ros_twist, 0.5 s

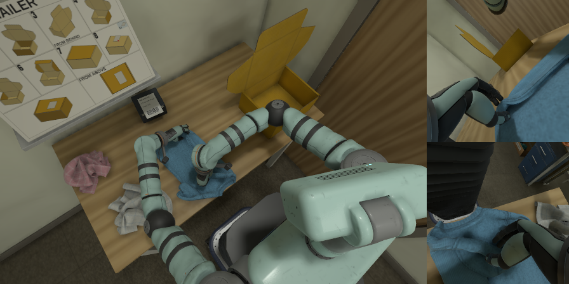R 393 36 33, 18 -47 -87, -32 80 -50, 23, tips 13 22 104, 18 57 105, 3 57 105. L 602 13 30, 5 -43 -90, -10 90 -43, 22, tips 13 -22 104, 18 -57 105, 4 -57 105. Base. Camera 196 194 897, 32 -28 -91, -60 -80 3

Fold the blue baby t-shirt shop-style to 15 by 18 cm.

right_twist: {linear: {x: -0.001, y: 0.007, z: 0.001}, angular: {x: 0.00, y: 0.00, z: 0.00}}
right_gripper: {position: 0.023}
right_thumb: {thumb_x: 0.000, thumb_y: 0.000, thumb_z: 0.000}
right_index: {index_x: 0.000, index_y: 0.000, index_z: 0.000}
right_middle: {middle_x: 0.000, middle_y: 0.000, middle_z: 0.000}
left_twist: {linear: {x: -0.002, y: 0.010, z: 0.000}, angular: {x: 0.02, y: 0.00, z: 0.00}}
left_gripper: {position: 0.023}
left_thumb: {thumb_x: 0.000, thumb_y: 0.000, thumb_z: 0.000}
left_index: {index_x: 0.000, index_y: 0.002, index_z: 0.002}
left_middle: {middle_x: -0.002, middle_y: 0.002, middle_z: 0.000}
cmd_vel: {linear: {x: 0.000, y: 0.000}, angular: {z: 0.000}}
